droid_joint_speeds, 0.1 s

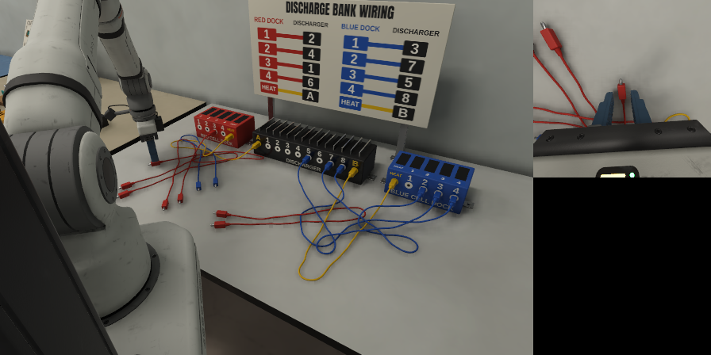R joints 1 57 86 0 38 -100, 668 -13 795, -1 0 -100, 99 14 -1, 26. Torso joints 533. Base. Camera -309 -173 1316, 82 -15 -56, -21 -98 -4

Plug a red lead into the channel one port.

[0.01, 0.11, -0.07, 0.00, -0.05, -0.01, 0.76, 0.000, 0.000, 0.000, 0.00]
